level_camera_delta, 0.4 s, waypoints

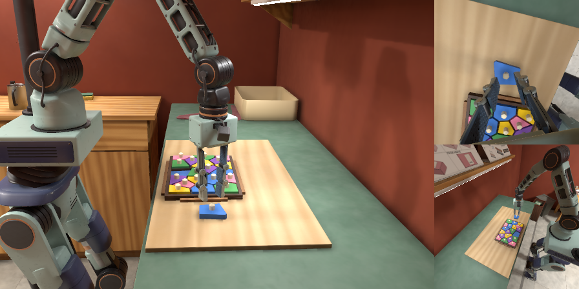R -6 398 825, -1 100 0, -86 0 -52, 34. Base. Camera 477, 1 32 95, 100 -2 0

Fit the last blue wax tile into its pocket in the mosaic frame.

R501522501500500499500 B500500500
